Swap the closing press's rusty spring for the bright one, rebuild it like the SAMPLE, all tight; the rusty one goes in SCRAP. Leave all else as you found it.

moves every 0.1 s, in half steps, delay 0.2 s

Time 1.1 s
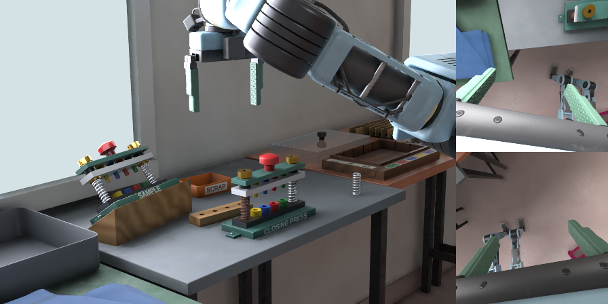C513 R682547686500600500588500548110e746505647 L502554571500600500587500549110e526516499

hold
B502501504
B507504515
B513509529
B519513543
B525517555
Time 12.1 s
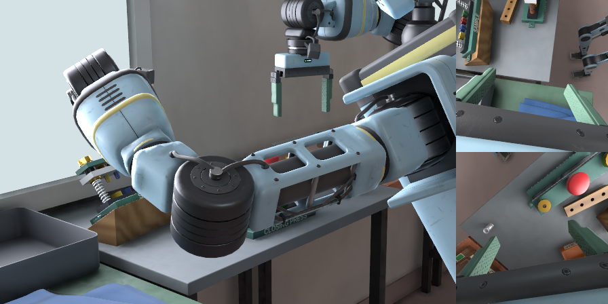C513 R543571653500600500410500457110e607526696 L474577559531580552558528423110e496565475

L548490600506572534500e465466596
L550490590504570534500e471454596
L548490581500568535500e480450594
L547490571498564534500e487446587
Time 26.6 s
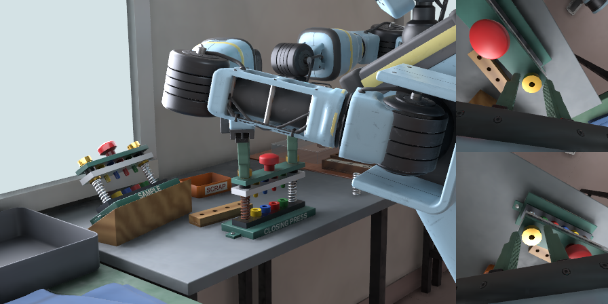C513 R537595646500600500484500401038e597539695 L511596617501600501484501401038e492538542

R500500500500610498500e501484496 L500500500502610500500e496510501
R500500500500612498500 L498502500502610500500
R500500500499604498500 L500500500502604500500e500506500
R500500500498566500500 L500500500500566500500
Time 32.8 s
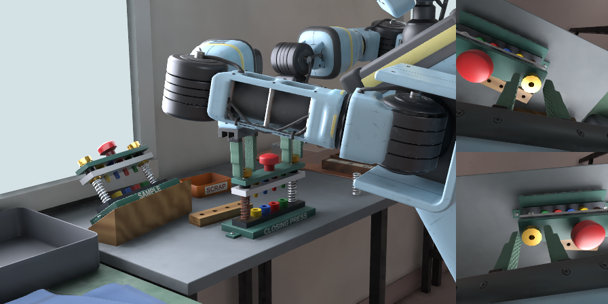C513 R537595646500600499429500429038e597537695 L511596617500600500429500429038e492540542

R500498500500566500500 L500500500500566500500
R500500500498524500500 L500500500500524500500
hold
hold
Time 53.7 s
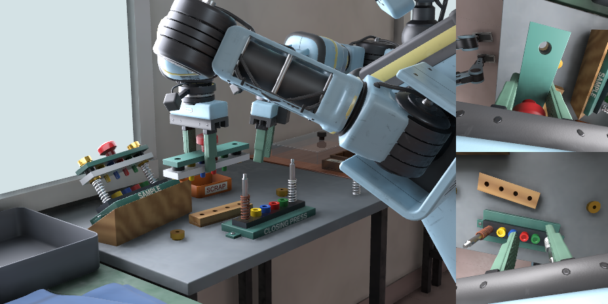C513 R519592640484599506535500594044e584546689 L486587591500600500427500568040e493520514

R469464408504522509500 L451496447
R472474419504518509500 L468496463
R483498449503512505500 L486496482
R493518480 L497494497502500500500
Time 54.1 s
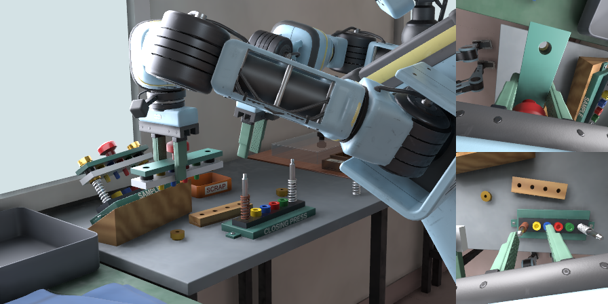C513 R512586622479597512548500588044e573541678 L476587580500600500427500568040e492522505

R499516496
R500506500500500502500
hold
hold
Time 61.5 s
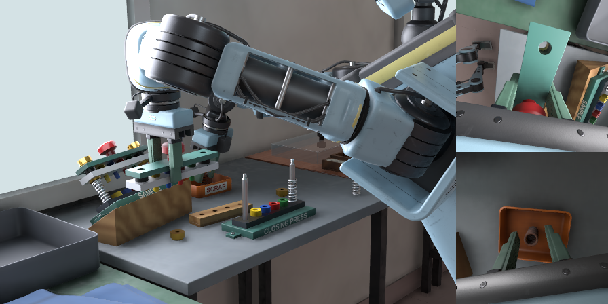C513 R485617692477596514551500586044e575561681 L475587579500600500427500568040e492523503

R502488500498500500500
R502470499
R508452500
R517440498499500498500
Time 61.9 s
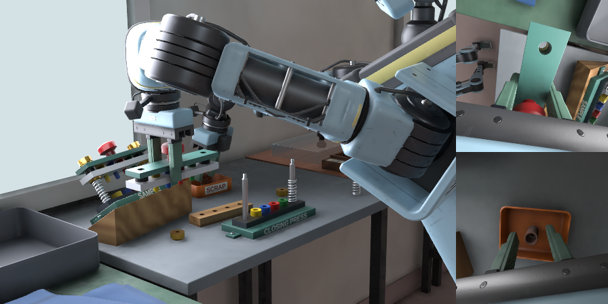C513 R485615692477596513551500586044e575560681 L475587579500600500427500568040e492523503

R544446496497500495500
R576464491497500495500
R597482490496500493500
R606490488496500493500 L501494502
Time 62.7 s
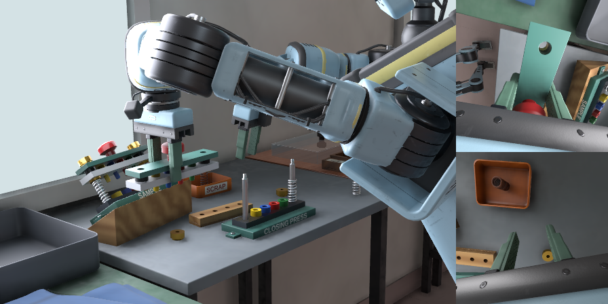C513 R514602689484598509551500586044e597553697 L475587579500600500427500568040e492523503

R610496487496500491500
R608496487496500491500e586494519
R608496487494500492500e587492513
R608496487494500492500e589494507
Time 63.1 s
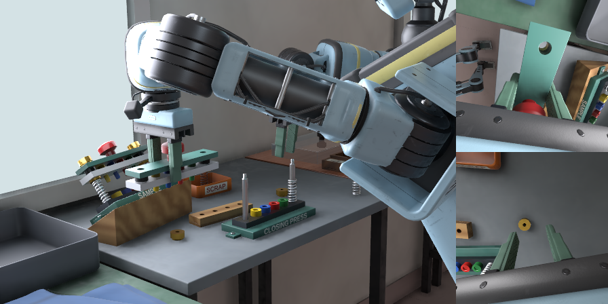C513 R541601686490599506551500586044e620553704 L475587579500600500427500568040e492523503

R608496487494500490500
R608498487494500490500
R604502488496500491500
R597504488496500493500
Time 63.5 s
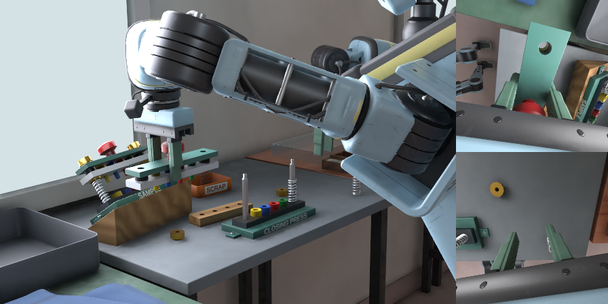C513 R561601683495600502551500586044e635552705 L475587579500600500427500568040e492522503

R563520493
R526536496499500498500
R504530499 L500496500
R500514500
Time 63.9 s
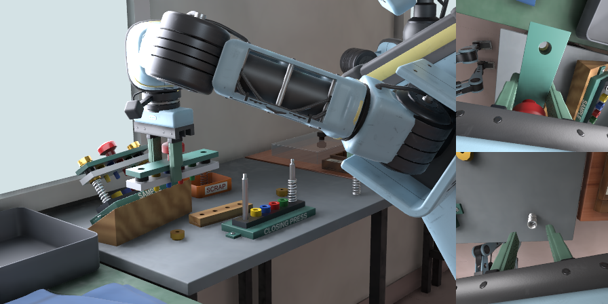C513 R578604682499600500551501586044e652553703 L475587579500600500427500568040e492522504

hold
hold
hold
R500518498
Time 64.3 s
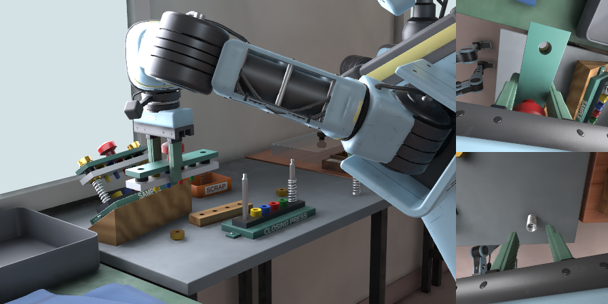C513 R578607681500600500551500586044e652554703 L475587579500600500427500568040e492522503

R500534498
R500540498
R500538498
R502536500
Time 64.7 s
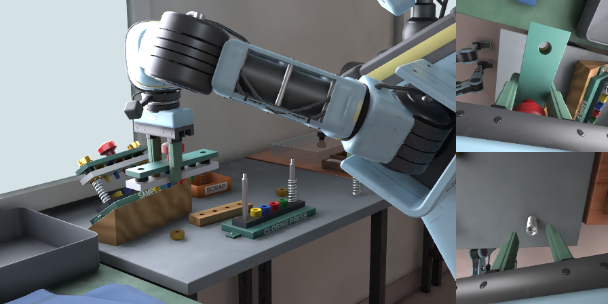C513 R578611681500600500551500586044e652555703 L475587579500600500427500568040e492522503

R500532500
R500518500
hold
R502500500
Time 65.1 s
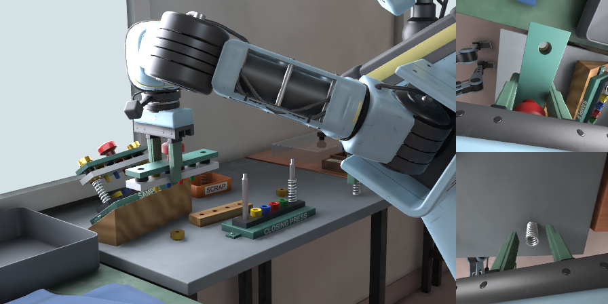C513 R577619681500600500551501586044e652557703 L475587579500600500427500568040e492522503

hold
R500500500500500500460
R500500500500500500460
R500500500500500500461
hold
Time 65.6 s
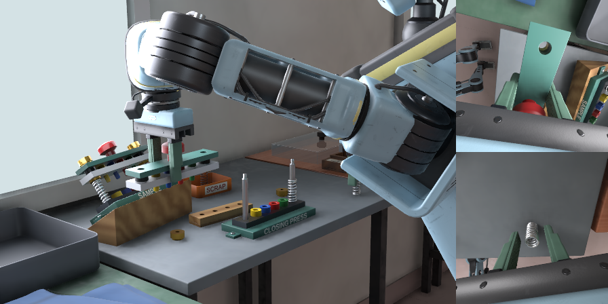C513 R578619681500600500551501586032e652557703 L475587579500600500427500568040e492522503

hold
hold
R500496500
R500476498
R497454495
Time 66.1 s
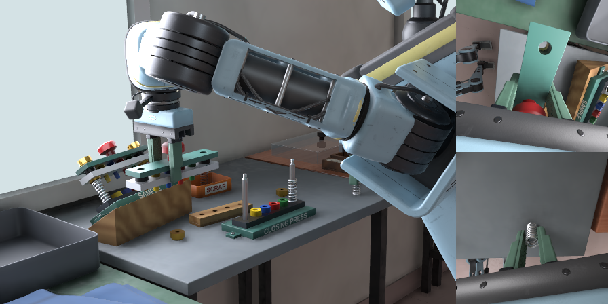C513 R578619681500600500551500586019e652557703 L475587579500600500427500568040e492522503

R485440486
R470436472
R452440453e429482512
R436448440
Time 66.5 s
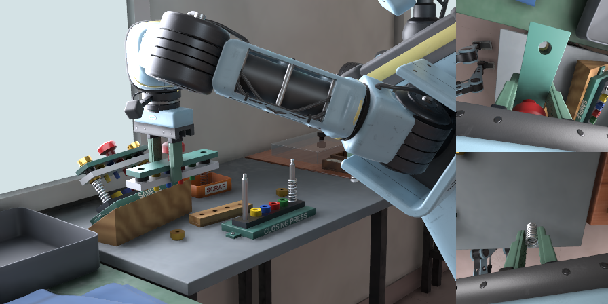C513 R574607678499600500551500586019e647555704 L475587579500600500427500568040e492522503

R429454434498500500500
R429456434
R429456434
R430456432
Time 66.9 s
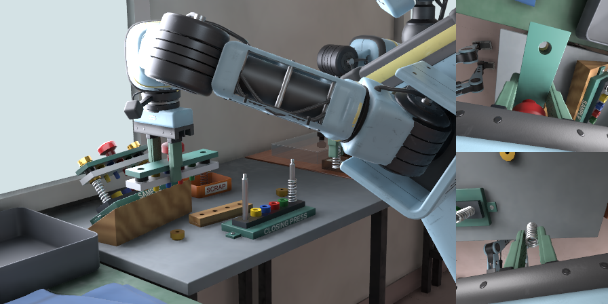C513 R560596664500600500551500586019e626551705 L475587579500600500427500568040e492523503

R430454432e401470474
R432456432
R431456434
R429456434
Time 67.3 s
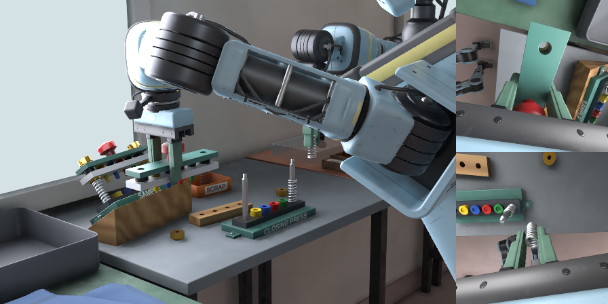C513 R545586650500600500551500586019e603545699 L475587579500600500427500568040e492522503

R429454434
R432456432498500500500
R431456434e429462438
R429456434e432466432
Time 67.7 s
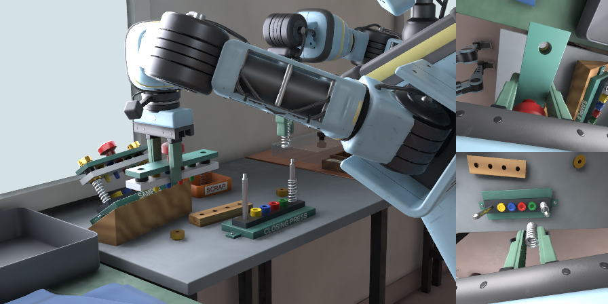C513 R531578637500600500551500586019e588541691 L475587579500600500427500568040e492522503

R430460432e438458425
R433472435e451456429
R453516454e466486453
R475562477
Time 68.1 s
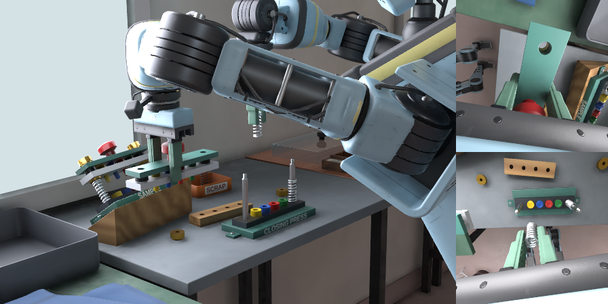C513 R516569622501600500552500586019e573533676 L475587579500600500427500568040e492522503

R491570494
R498550500
R502526499
hold
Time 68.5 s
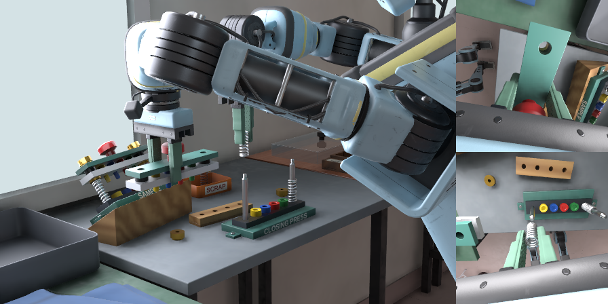C513 R511580618500600500551500586019e568535669 L475587579500600500427500568040e492522503

hold
hold
R500514500
R500530498
R502534499
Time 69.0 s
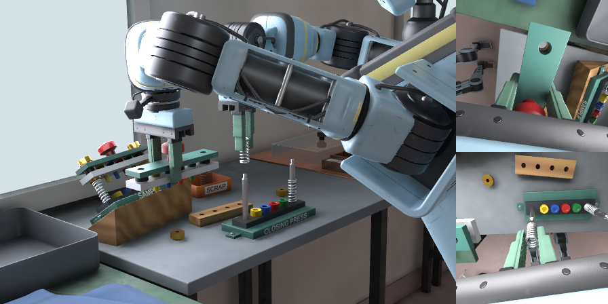C513 R511582618500600500552500586019e568537670 L475587579500600500427500568040e492522503

R502530500
R500528500
R500530498
R500530498
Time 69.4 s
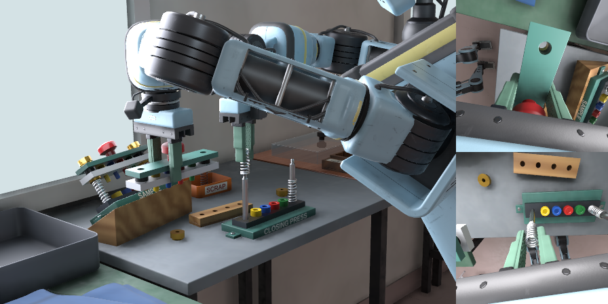C513 R511588618500600500551500586019e567540671 L475587579500600500427500568040e492522503

R500532500
R502546500
R502560499
R500564498
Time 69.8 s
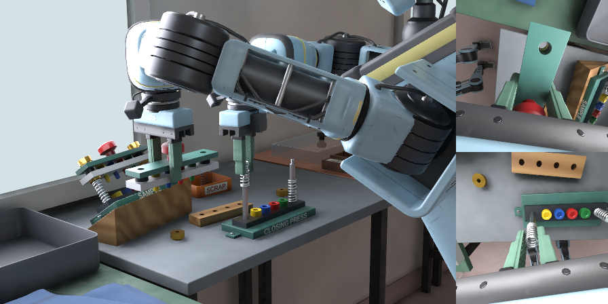C513 R511595617500600500551500586019e567544671 L475587579500600500427500568040e492522503

R500560498
R502544499
R502528499
hold
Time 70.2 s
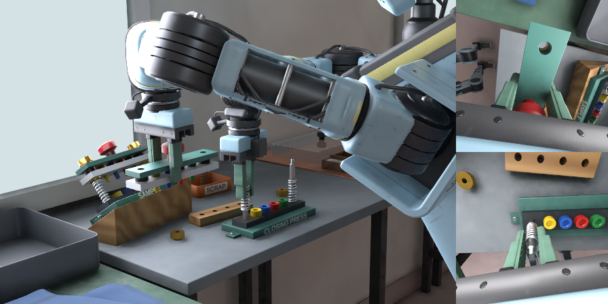C513 R511608617500600500551500586019e567551671 L475587579500600500427500568040e492522503

hold
R500502500
hold
R500500500500500500500
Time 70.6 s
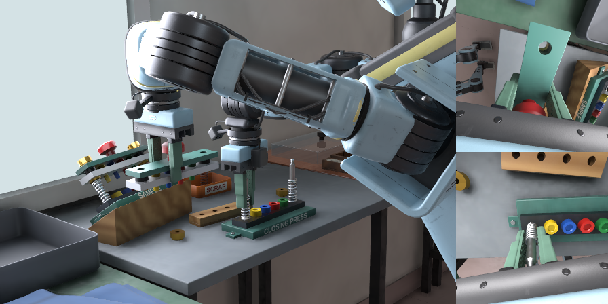C513 R511612617500600500551500586019e567553671 L475587579500600500427500568040e492522503

hold
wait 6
R500500500500500500531
hold
hold
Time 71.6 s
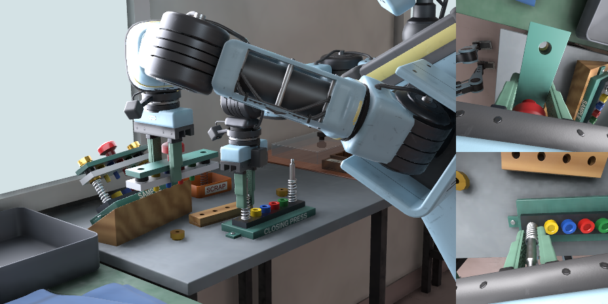C513 R511612617500600500551500586026e567553671 L475587579500600500427500568040e492522503

hold
hold
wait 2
R502486500
R502464500
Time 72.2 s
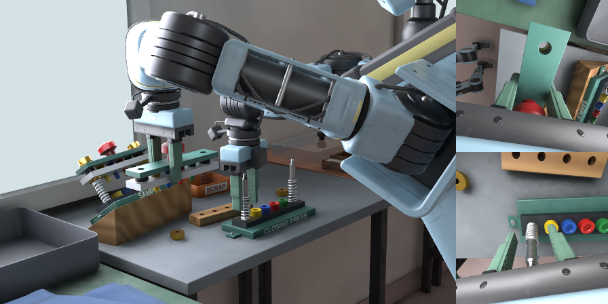C513 R511612617500600500551500586050e567553671 L475587579500600500427500568040e492522503

R500442500
R500426500
R505422512500498500500
R511428531500492500500
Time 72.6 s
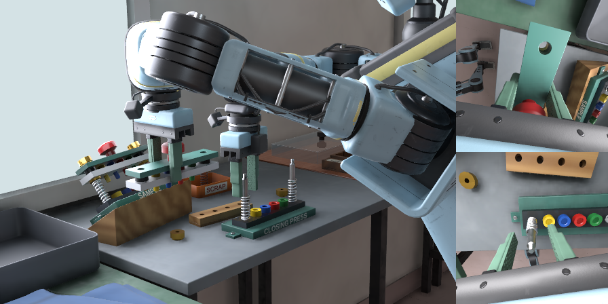C513 R511603617500600500551500586050e567549671 L475587579500600500427500568040e492522503

R519456558500486500500 L512496511
R528494581500482500500 L528496529
R535520595500480500500 L544494550
R536526599500478500500 L555494561
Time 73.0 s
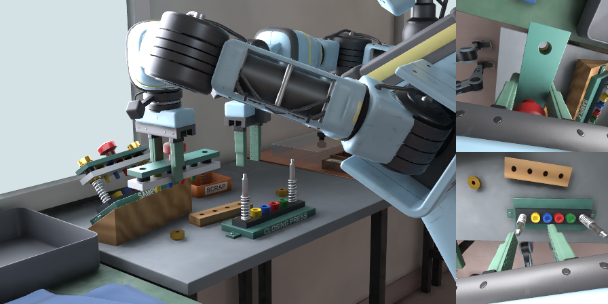C513 R515591629500600500543500590050e574543679 L477587581500600500427500568040e492522506

R536526597500478500500e565512555 L562496566e505484563
R535526595500478500500 L566496569e510482570
R535524595502478500500 L566494569e512486571
R534526597502478500500 L564494567e514490569
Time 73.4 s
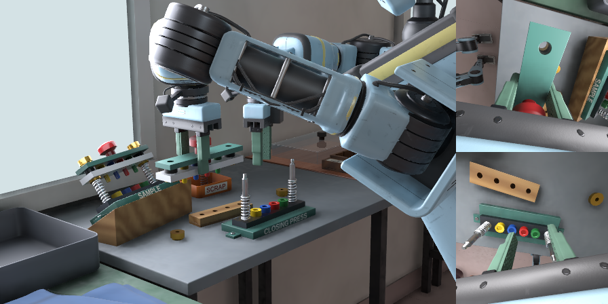C513 R522597650500600499528501596050e588547691 L490587596500600500427500568040e493519519

R534526597502478500500 L564494567e516492570
R534526597500478500500 L564494569e520494573
R531532586500480500500 L564496569e524496573
R524548570502484500500 L564496567500500500500e527498574
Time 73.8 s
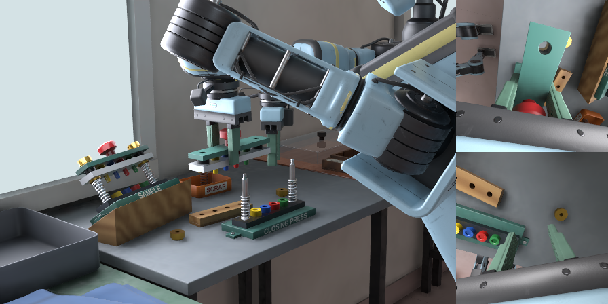C513 R529602668500600500513500599050e599549697 L502587609500600500427500568040e496517530

R516554543502490500500 L562498566e530500571
R506550518 L557502563e531504567
R501536502500498500500 L543514545e521512550
L523524524e510514529
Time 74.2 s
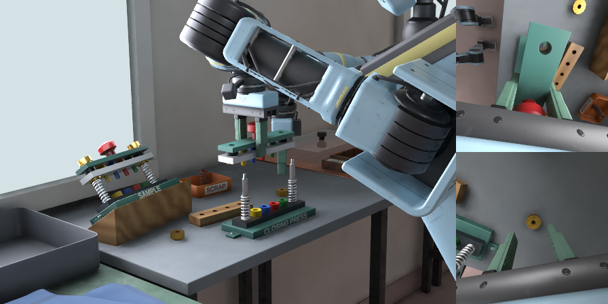C513 R533612681500600500503500600050e608554701 L516588623500600500427500568040e501517546

L508524508e503508513
Le499504504
hold
hold
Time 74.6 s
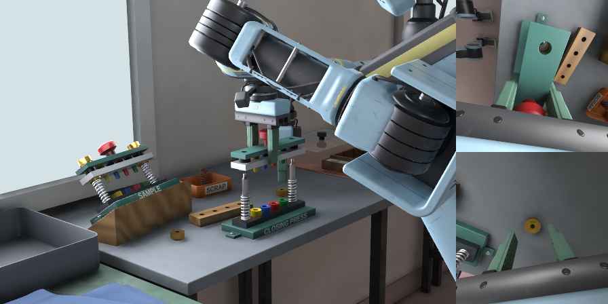C513 R533615681500600500502500600050e608555701 L521593628500600500427500568040e504520554

L500498498
L500506498
L500516498
L500520500
L502520500
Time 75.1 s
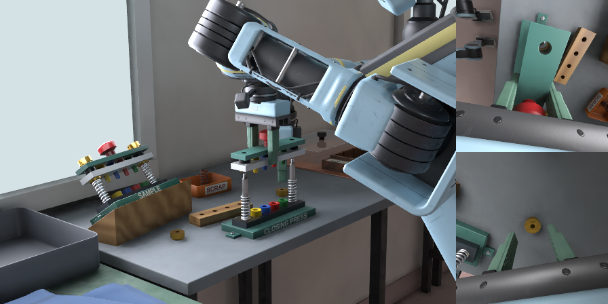C513 R533615681500600500503500600050e608555701 L521594628500600500427500568040e504521554

L502520500
L502524500
L500528500
L500528500
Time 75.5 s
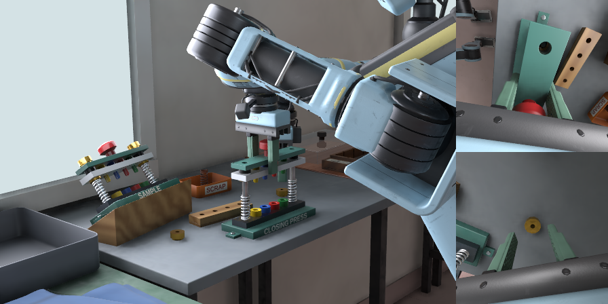C513 R533615681500600500503500600050e608555701 L521599628500600500427500568040e503523555

L500522500e501508506
L500516500e501504504
L500506500e501502504
hold
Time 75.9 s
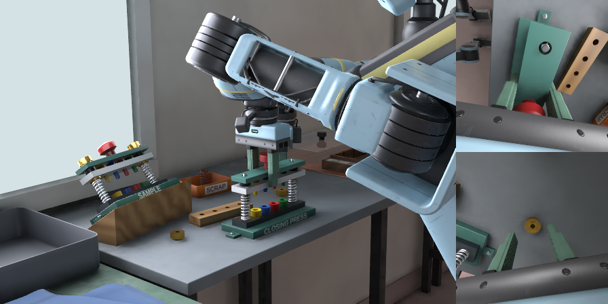C513 R533615681500600500503500600050e608556701 L521606628500600500427500568040e503526556

hold
L500496500
hold
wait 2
L500500500500500500510
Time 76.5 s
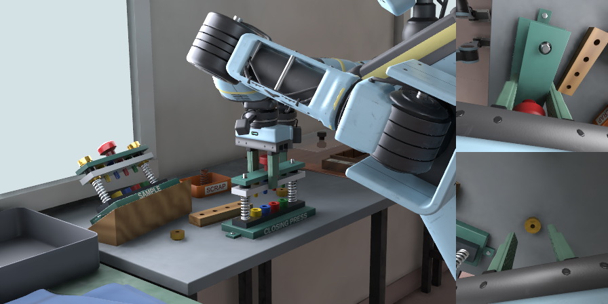C513 R533615681500600500503500600050e608556701 L521606628500600500427500568040e503526556

hold
hold
hold
L500500500
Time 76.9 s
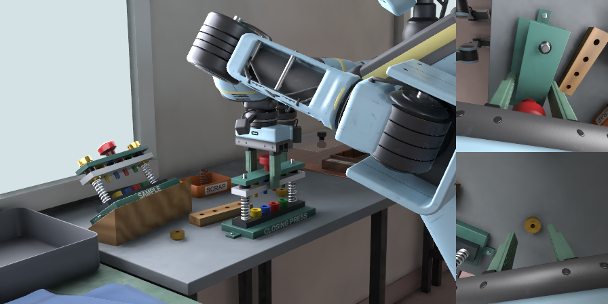C513 R533615681500600500503500600050e608556701 L521606628500600500427500568050e503526557

L500484500
L500464498
L500440498
L497424497500502500500
L474436488500512500500e498472475
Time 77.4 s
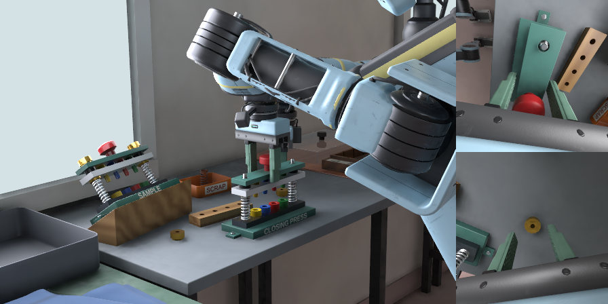C513 R533615681500600500503500600050e608556701 L521601628500600500427500568050e503524556

L444464474500524500500e483490461
L424502467500530500500e471514458
L416534463500534500500e465532457
L414550463500536500500e465542459
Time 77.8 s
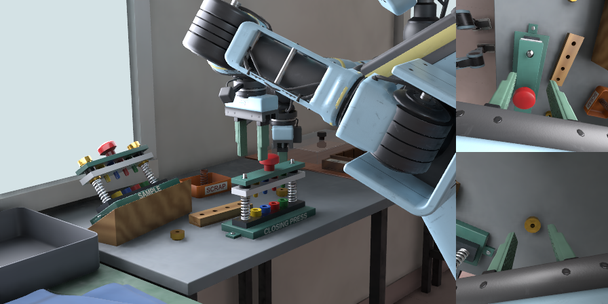C513 R533615681500600500503500600050e608556701 L510590623500600500438500578050e500521548

R500500500 L414552463500536500500e469542460
L417552462500536500500e474538463
L417550462502534500500e477536468
L420552464502534500500
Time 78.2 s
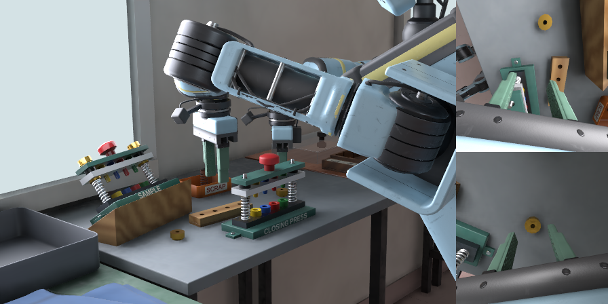C513 R533615681500600500503500600050e608556701 L494600616500600500458500591050e495527541

L425552468502530500500
L452552478500520500500
L481546493
L498530501500502502500
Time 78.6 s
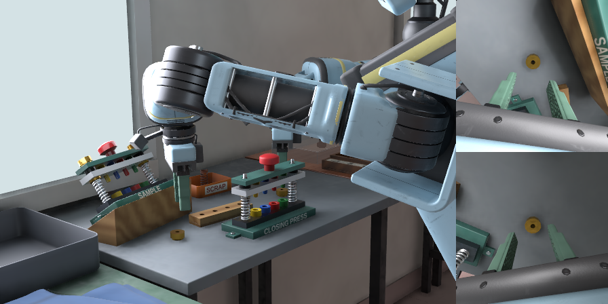C513 R533615681500600500503500600050e608556701 L478611609501600501480500598050e490536534

L502512500
hold
hold
R500520502500500500494 L496520501500500500494
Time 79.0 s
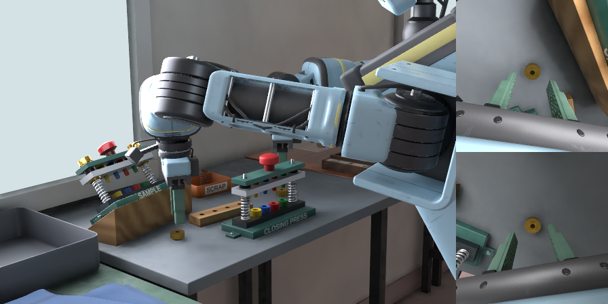C513 R533615681500600500503500600050e608556701 L477617608500600500482500598050e489540535

R501540502 L494538501
R501544502 L496544501e501518506
R500534502 L498534501
R500520500 L502520500
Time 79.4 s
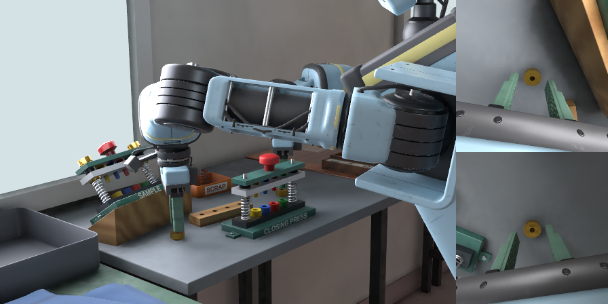C513 R533620681500600499502501600044e608557701 L476622608500600500482500598044e489543535

L500508500
hold
hold
R500500500500500500460 L500500500500498500460
R499500498500500500460 L500500500500498500460
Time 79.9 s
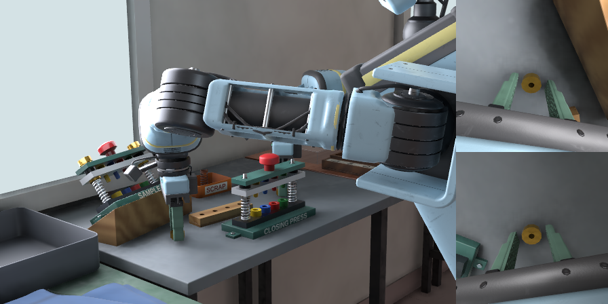C513 R533624681500600499502501600044e608559701 L476626609500600500482500598044e489545536

R499500498500500500460 L500500500500500500460
R500500498500500500470 L500500500500500500472
R500500500
hold
